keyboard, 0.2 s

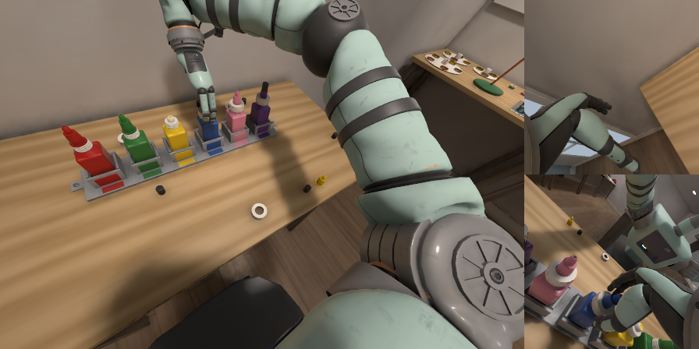R -83 288 354, 0 100 -1, 41 -1 -91, 47, tips 12 10 104, 18 69 105, 3 69 105. L -486 122 -45, 0 100 0, 77 0 -64, 81, tips 13 10 103, 18 -89 104, 3 -90 105. Base. Camera 406, 14 83 55, 99 -17 0

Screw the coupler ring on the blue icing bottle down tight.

R> q23
